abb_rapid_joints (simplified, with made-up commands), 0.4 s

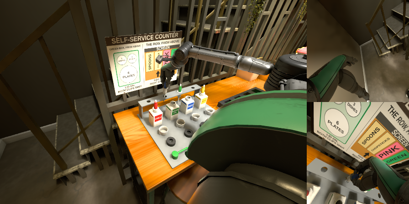R joints 48 93 -48 94 75 -56 29, 463 -556 183, 0 0 -100, 93 -37 0, 10, tips 16 33 124, 24 59 125, 6 57 126, -10 41 57, -22 41 52. L joints 22 117 25 99 117 -93 19, 326 375 537, 0 0 -100, -100 0 0, 96, tips 15 12 123, 21 -106 124, 4 -106 125, -13 -107 122, -28 -104 102. Torso joints 399. Base. Head -45 36. Camera 67 -62 524, 57 -57 -59, -71 -71 1
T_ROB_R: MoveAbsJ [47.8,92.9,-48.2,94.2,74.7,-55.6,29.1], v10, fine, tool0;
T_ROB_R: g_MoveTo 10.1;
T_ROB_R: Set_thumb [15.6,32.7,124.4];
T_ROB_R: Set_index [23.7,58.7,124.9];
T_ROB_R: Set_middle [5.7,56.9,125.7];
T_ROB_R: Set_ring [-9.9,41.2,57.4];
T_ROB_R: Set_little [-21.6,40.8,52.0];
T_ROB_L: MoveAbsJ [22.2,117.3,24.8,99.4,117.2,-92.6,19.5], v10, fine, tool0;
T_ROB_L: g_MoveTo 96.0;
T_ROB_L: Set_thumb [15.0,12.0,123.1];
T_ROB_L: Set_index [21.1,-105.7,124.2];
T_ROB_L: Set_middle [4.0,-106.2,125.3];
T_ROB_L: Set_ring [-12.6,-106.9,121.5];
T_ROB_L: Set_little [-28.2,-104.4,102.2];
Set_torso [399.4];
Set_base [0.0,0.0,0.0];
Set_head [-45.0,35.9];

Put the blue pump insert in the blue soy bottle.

T_ROB_R: MoveAbsJ [52.7,99.0,-48.2,95.1,82.2,-58.9,23.5], v200, fine, tool0;
T_ROB_R: g_MoveTo 0.0;
T_ROB_R: Set_thumb [15.1,42.7,121.4];
T_ROB_R: Set_index [22.9,54.7,123.4];
T_ROB_R: Set_middle [5.8,50.8,123.2];
T_ROB_R: Set_ring [-9.9,42.2,56.5];
T_ROB_R: Set_little [-21.5,41.3,51.4];
T_ROB_L: MoveAbsJ [22.5,117.1,24.7,99.6,117.1,-92.7,19.6], v10, fine, tool0;
